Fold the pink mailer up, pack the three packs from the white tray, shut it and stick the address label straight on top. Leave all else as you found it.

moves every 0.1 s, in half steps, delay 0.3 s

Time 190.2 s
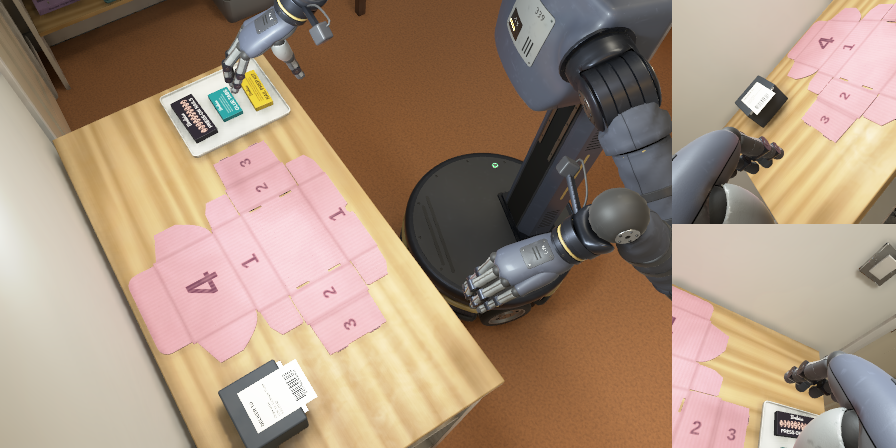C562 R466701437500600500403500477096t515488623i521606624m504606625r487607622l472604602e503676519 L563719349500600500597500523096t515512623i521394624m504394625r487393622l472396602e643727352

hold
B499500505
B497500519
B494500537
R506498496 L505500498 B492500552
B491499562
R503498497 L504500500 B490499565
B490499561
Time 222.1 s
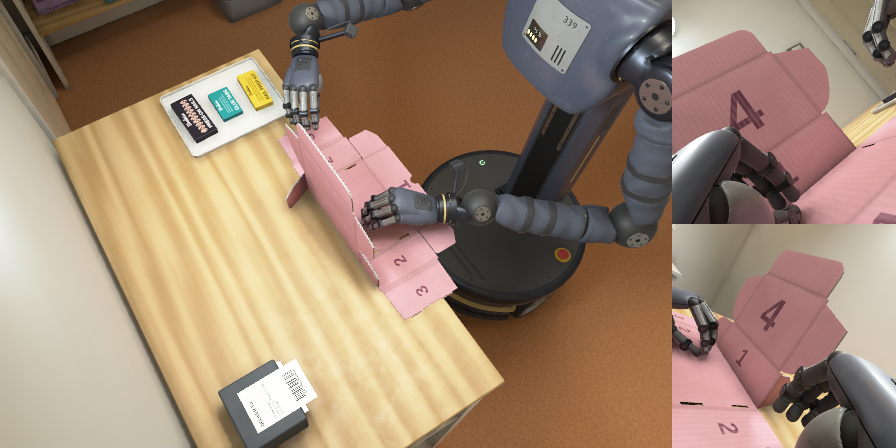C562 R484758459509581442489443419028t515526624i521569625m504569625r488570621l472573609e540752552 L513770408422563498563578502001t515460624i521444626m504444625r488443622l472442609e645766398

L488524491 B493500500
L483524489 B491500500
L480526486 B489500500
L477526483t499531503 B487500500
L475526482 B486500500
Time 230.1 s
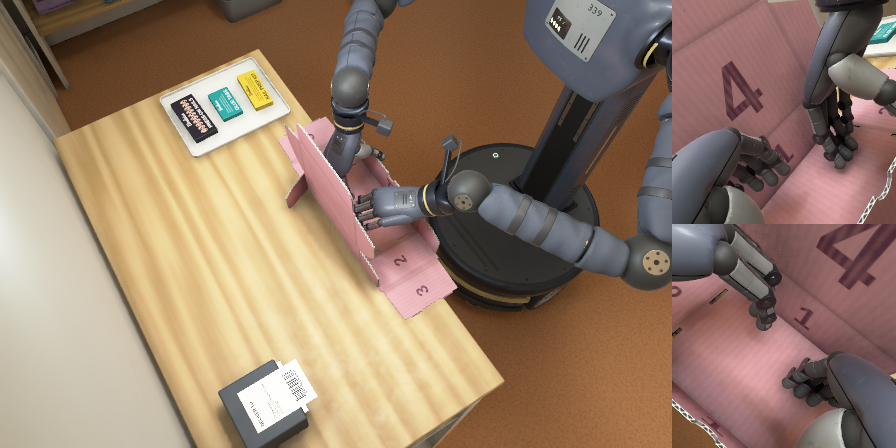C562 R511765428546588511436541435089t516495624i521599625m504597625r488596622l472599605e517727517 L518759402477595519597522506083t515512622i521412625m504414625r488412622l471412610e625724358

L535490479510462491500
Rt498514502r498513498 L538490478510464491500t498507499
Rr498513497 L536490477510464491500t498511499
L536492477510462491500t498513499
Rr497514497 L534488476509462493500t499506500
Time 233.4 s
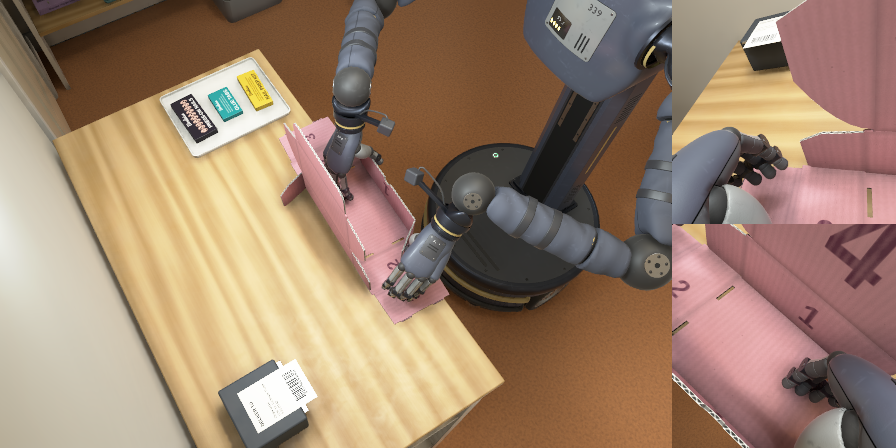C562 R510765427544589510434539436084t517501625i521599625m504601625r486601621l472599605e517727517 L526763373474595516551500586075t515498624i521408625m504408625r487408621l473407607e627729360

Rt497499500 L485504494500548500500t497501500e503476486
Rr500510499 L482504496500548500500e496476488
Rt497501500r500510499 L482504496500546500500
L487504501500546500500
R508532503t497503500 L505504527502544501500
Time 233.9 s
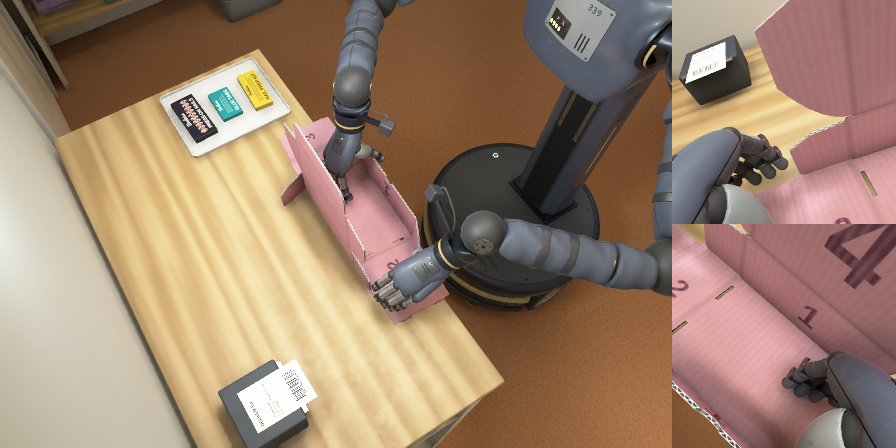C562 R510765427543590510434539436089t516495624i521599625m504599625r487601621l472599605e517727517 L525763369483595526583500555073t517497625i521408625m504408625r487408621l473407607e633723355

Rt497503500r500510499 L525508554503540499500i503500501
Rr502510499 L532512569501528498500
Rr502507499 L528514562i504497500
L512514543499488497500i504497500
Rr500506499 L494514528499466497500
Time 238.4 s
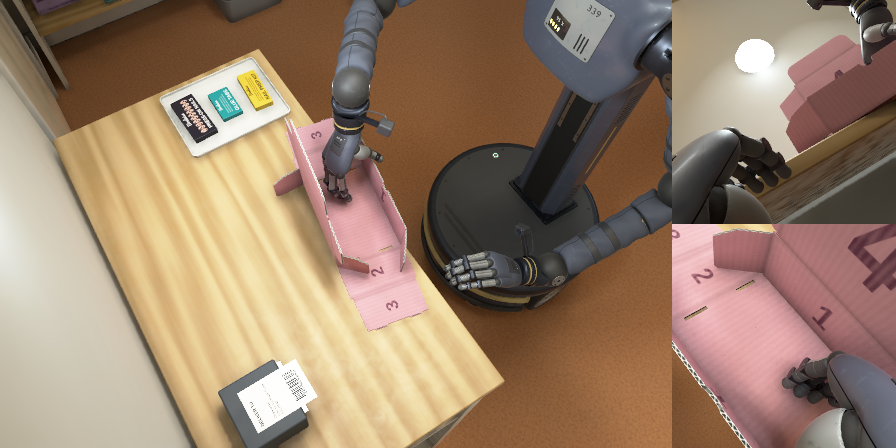C562 R509765427543590510435539435089t515494624i521599625m504598626r488599622l472599605e517727517 L557790380407533482533594507054t515488625i521419626m504418626r488417621l472416610e674764417

hold
hold
Rt498502501r498495502 L502500501
hold
hold
hold
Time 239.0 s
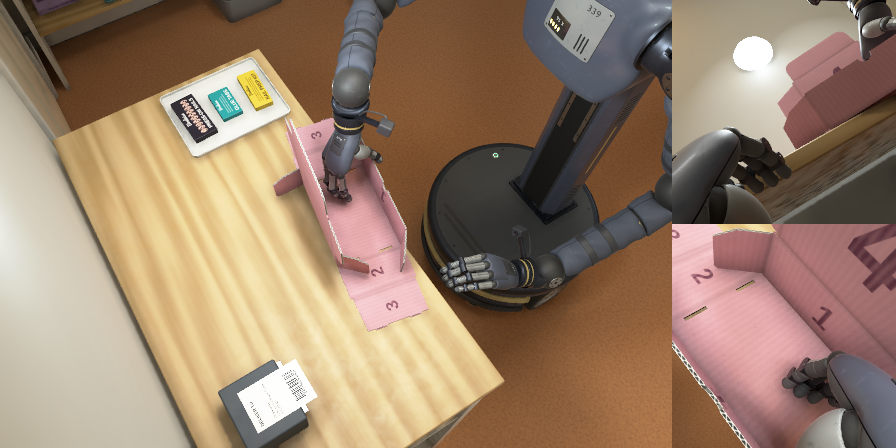C562 R509765427543590509435538435088t515496624i521599625m504598626r488599622l472599605e517727517 L556790380408534482533594507054t515488625i521419626m504418626r488417621l472416610e673764417

L504454500501500496500t500503500i500497500m500498500r500498500l500497500
Rt499504500 L505408498503502491500
L479408482508506477500
L449432466516510463500
L433446456520510458500
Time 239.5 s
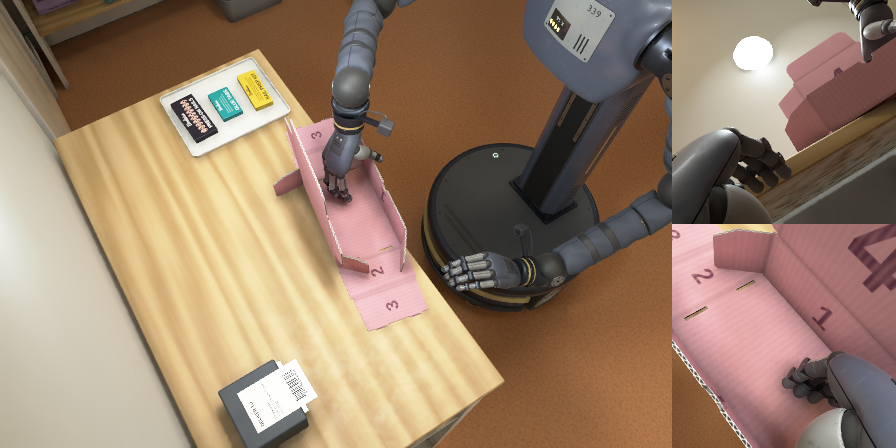C562 R509765427543590510435538435089t514494624i521599625m504598626r487599622l472599605e517727517 L557786380408535482534594507055t515488625i521418626m504418626r488417621l472415610e676763417

L431452455520510456500
Rt499501501 L435454457518510458500
L441458459517508459500e433398352
L447470465519504460500e431412393
L453482476520500458500e428432429
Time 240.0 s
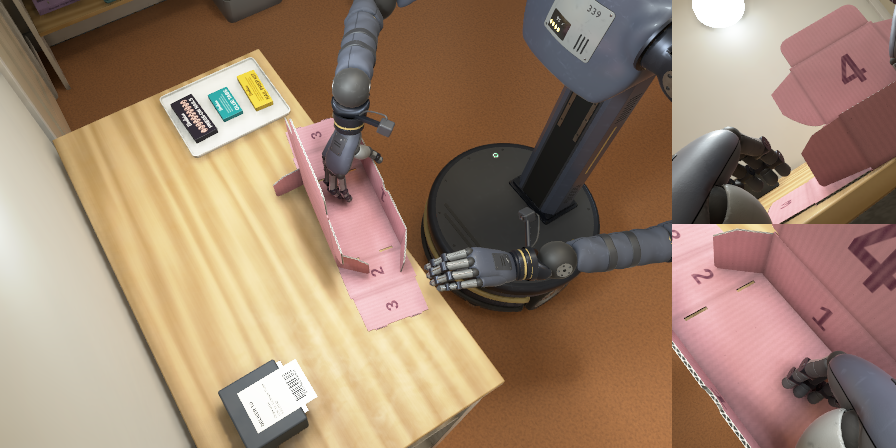C562 R510765427543590509435538435087t515496624i521599625m504598626r487599622l472599605e517727517 L546768373423563496562577515059t515490625i521416626m504416625r488415621l472413610e676752386

L461492490522494457500e429456457
Rt499504500 L466502500522488457500e430480476
Rt499505500 L470508506522486457500
L469510508522486457500
L465508519520486463500
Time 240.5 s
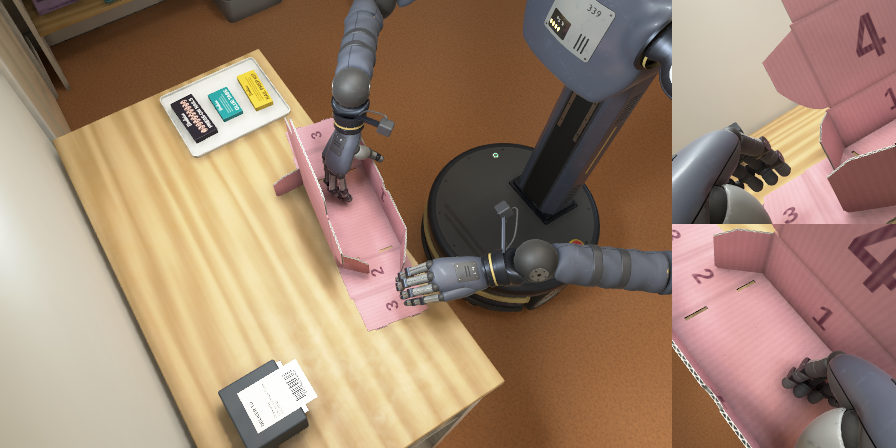C562 R510765427543590510435538435090t515493624i521599625m504598626r487599622l472599605e517727517 L534761366452587512586544525059t515490625i521416626m504416625r488415621l472413610e658731359

Rr499494501 L463508537518484468500
L463506536510488478500
Rt498502501 L464502517503496491500
Rt498502501m500501500r499495502 L464500504501502498500
Rt498502501 L467500503500506500500
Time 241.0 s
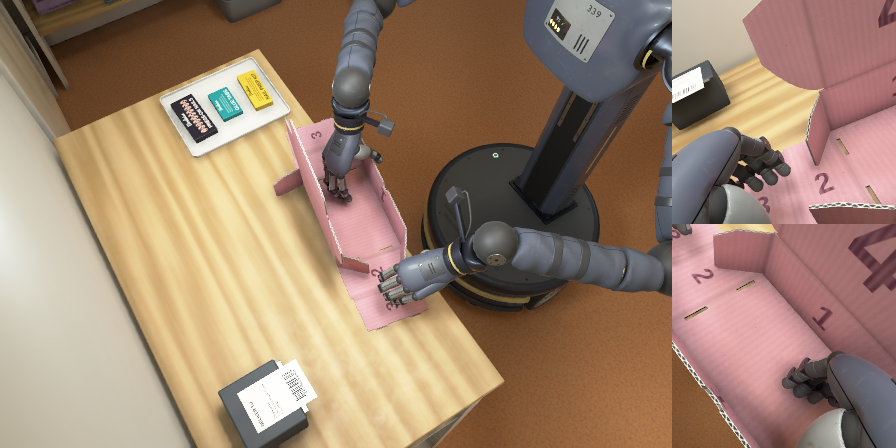C562 R509765427543590509435538435087t515496624i521599625m504598626r487599621l472599605e517727517 L527763372483595527590504543059t515490625i521416626m504416625r488415621l472413610e636731359

L467502507500508500500
Rm499501500 L468502512500508500500
L477502511500506500500
L488500504
Rr498494503
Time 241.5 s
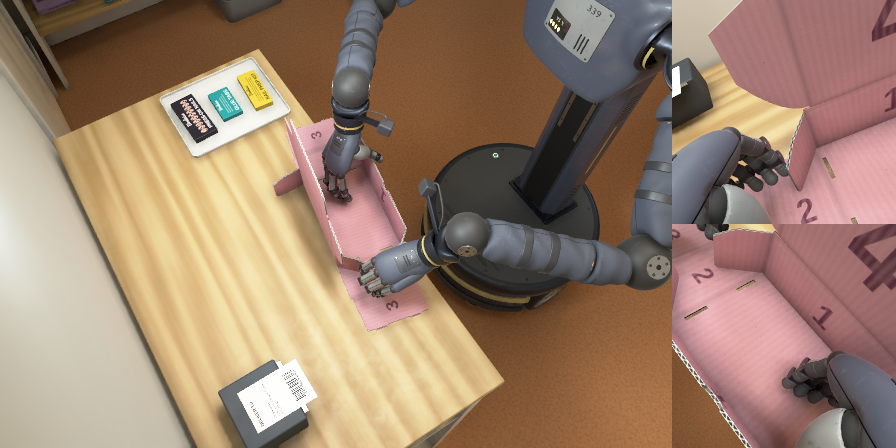C562 R510765427543590510435539435089t515494624i521599625m504598625r488599621l472599605e517727517 L518763375488595528591500541060t515492625i521416626m504416625r488415621l472413610e625731362

Lt500498500
Rt499504500 Lt500498499
L498508506498498499500
L496516516496496499500t501498499
Rm501500500 L494518528
Rr499495502 L488512532t502499500
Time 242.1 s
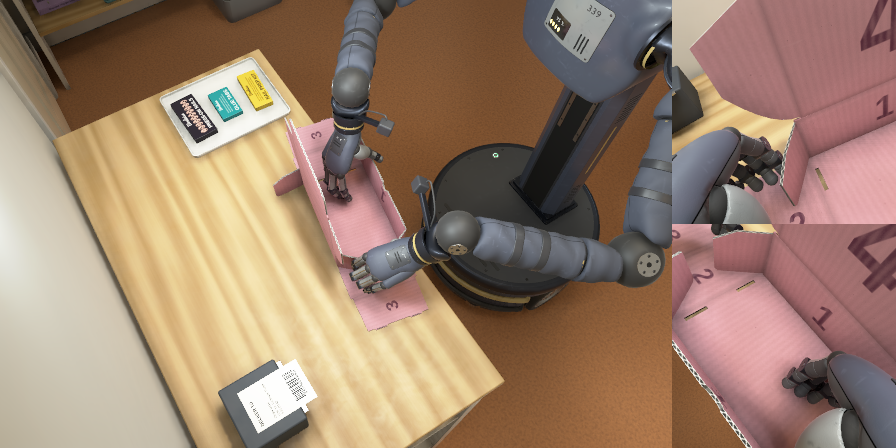C562 R509765427543590510435538435089t515495624i521599625m503599625r488599622l472599605e517727517 L515763376488595529592500538060t514492625i521416626m504416625r488415621l472413610e623731363

L486508533
Rt498501501 L486508533
Rr498496501 L486508533t502502501i501499499
L485508535
L486506533
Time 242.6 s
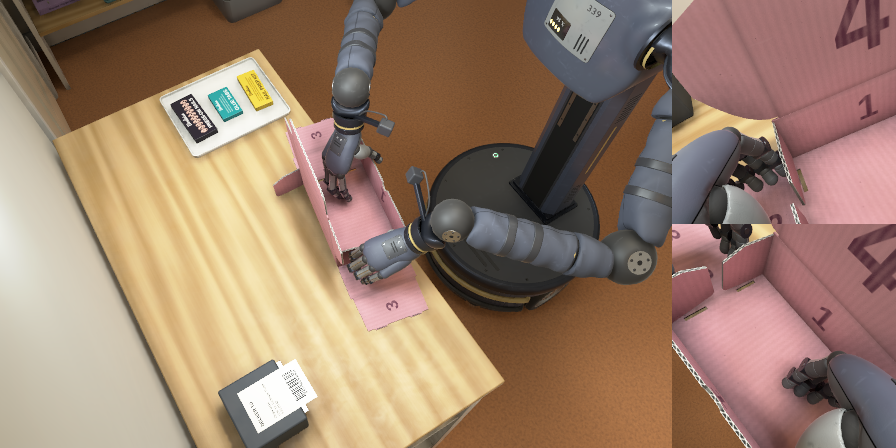C562 R509765427543590509435538435087t515496624i521599625m504599625r488599622l472599605e517727517 L514766383488596527592500540057t514489624i521416626m504416625r488415621l472413610e620733365

L485506535t503501501
L488506526
Rm499499500
Rt499505500 Lt501501500
hold
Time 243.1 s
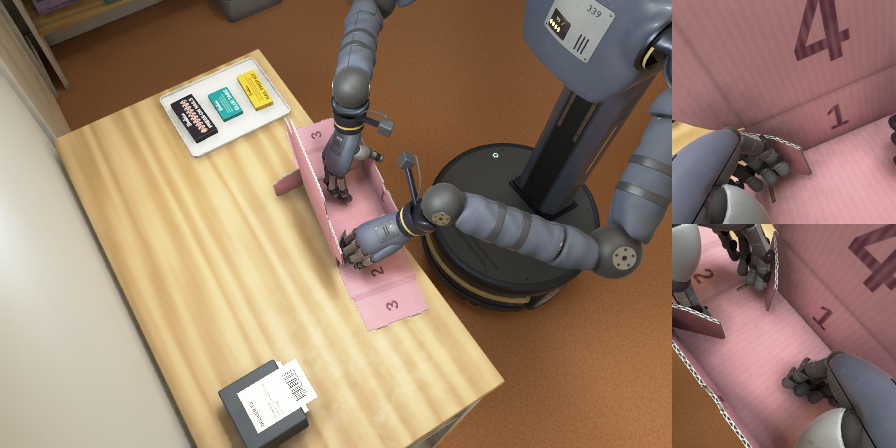C562 R510765427543590510435539435090t515493624i521599625m504599625r487599621l472599605e517727517 L511767392488596527592500540059t515490625i521416625m504416625r488415621l472413610e616735369

Lt500503500i500498501m500498500r500498500l500499500
L498472495t500506499i500494501m500496500r500496500l501499500e496482488
L500426489t499504499i500498501m500500499r500500501l500498499
Rt499502501 L509414465495502496500t499497500i500504500m500502500r500501500l500501500
L521440433488504491500t500481499i499513499m500507499
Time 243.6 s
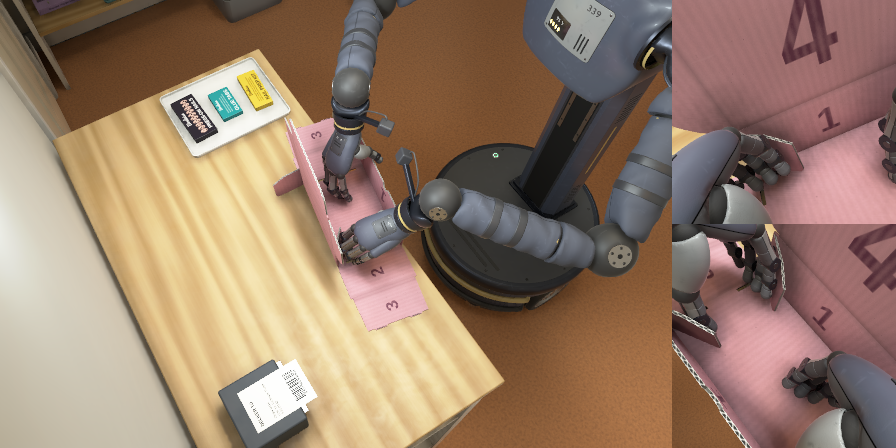C562 R510765427543590510435538435087t515496624i521599625m503598625r487599621l472599605e517727517 L510767393488596527592500540061t516491625i521415625m504415625r487414621l472412609e615736370

Rm501501500r499495502 L528472406485506488500t502465495i499520498m500510499
L530494396484506486500t500502500i500497500m500499500
L510516399481506482500
L479532418481504482500
Rr499495503 L475526457489502490500t499509500
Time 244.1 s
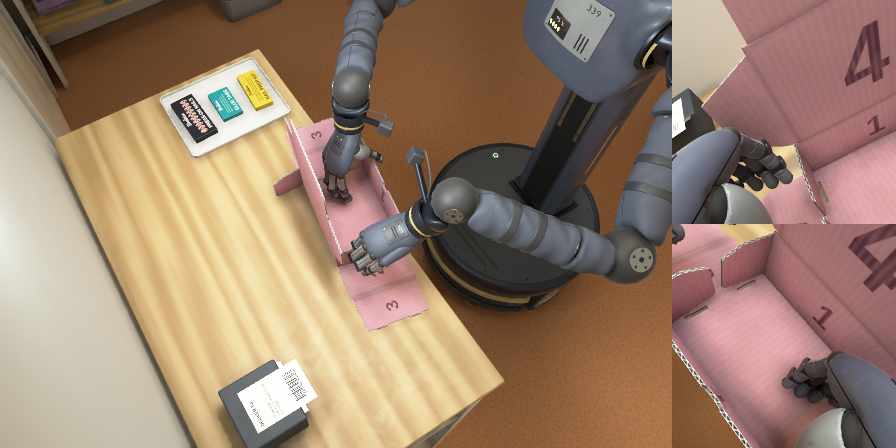C562 R510765427543590510435538435089t515495624i521599625m504598625r488599621l472599605e517727517 L516751377495598519593498537030t516471623i520428625m504422624r488415621l472413609e616726362

L488510487
hold
Rr498496502
R498502499500500500500
hold
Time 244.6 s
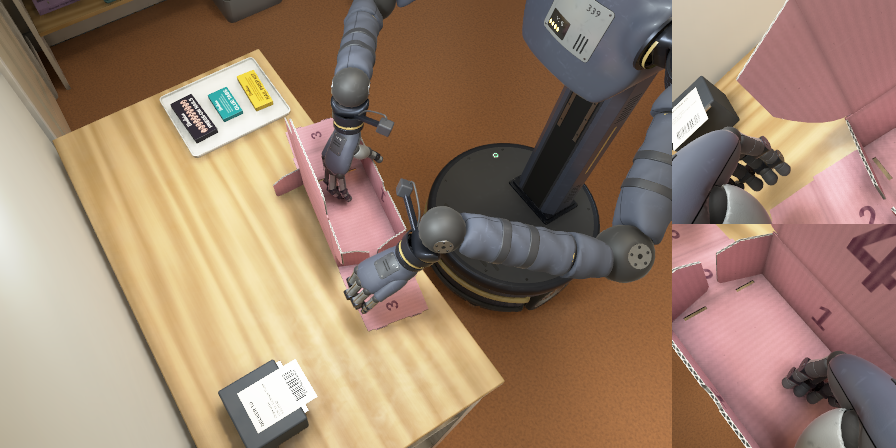C562 R509765427543590509435538435089t515495625i521599625m504599625r488599622l472599605e517727517 L515755362505600509593492535060t515491625i521415626m504416625r488415621l472413609e614721361

Rr499499500
Rt499500500r500503498
Rt500499500
Rr501503498
hold
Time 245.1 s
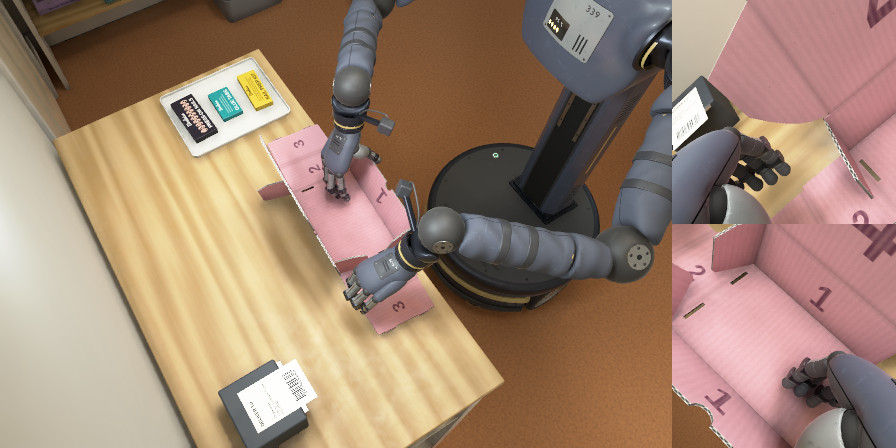C562 R509765427541591509434537435087t514497625i521599625m504599625r487596623l472599605e516727518 L514755362505600509593492535060t515491625i521415626m504416625r488415621l472413609e614721361

Rr501503499
R503506499501498496500m499500500 L499502497
R509518503503498491500t501501499m499499500r500503500 L495506490497500497500
R516530508507498488500 L489518483496502494500
R514530507506498489500 L482552480494502493500
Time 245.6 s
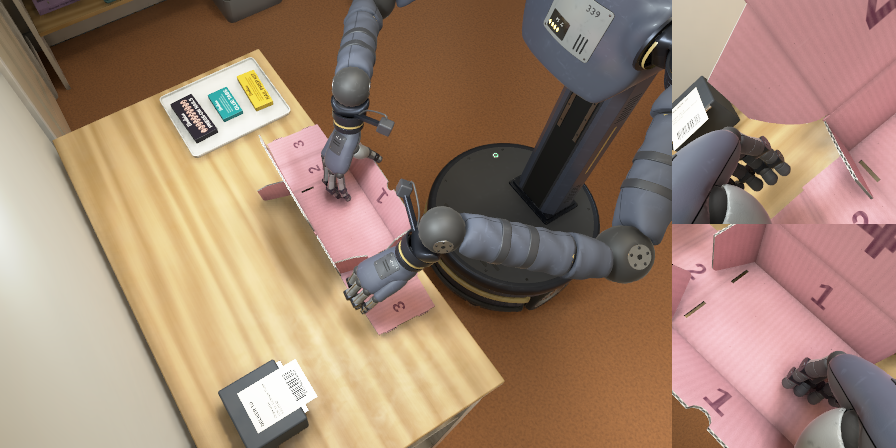C562 R509765427543590509434538435089t514495625i521599625m505599625r488598621l472599605e517727517 L514755362505600508593493535060t515491625i521415626m504416625r488415621l472413609e614721361

L475582480494500493500
R513530505t500499500m500499501r500500502 L481564487495500496500
Rt500499501r500499502
R513530505
Rm499501501r499500502
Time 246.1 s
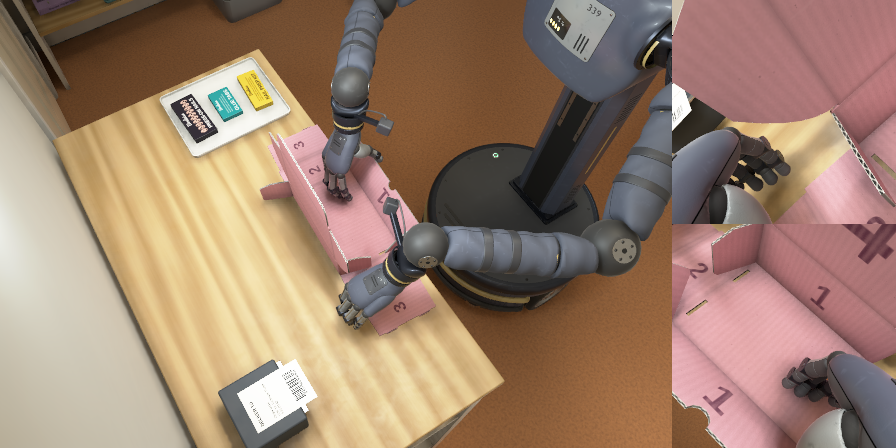C562 R510766427544589509435539435088t515495624i521599625m504598625r488601620l472599605e517727517 L511767358510599504593489535060t515491625i521415626m504416625r488415621l472413609e609723364

Rr499499502
Rt499502500
R513526505t499496499i500504500m500507500r499505502l500504498
R516514508t499494499i500505500m500510500r499507502l500505497
R520502510i500505499m500511499r499507501
R519490507t501498499r500505500
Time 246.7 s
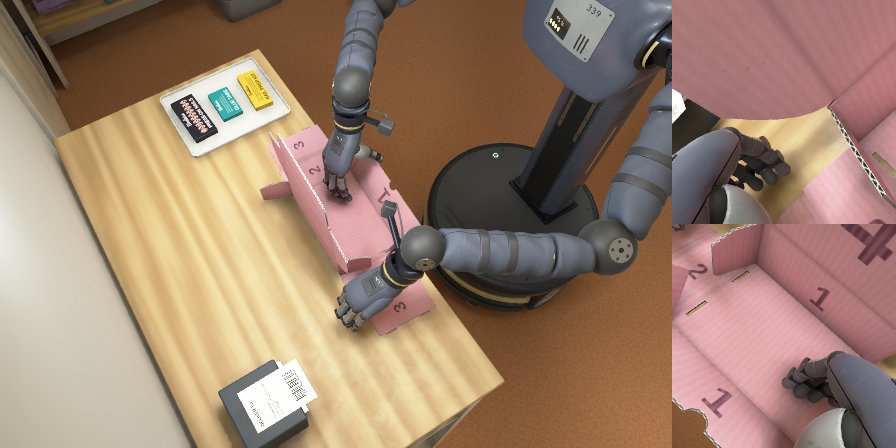C562 R510765427543590509435538435089t515494624i521599625m504598626r488600621l472599605e517727517 L511768358510599503593490535060t515491625i521415626m504416625r488415621l472413609e609723365

R511476510t501500500m500500499
R492452527502500494500m500497500
R470440546502502501500t500503501i500497501m500493500r500497500l499500500
R448458555501508513500
R431488553500514523500r500497499
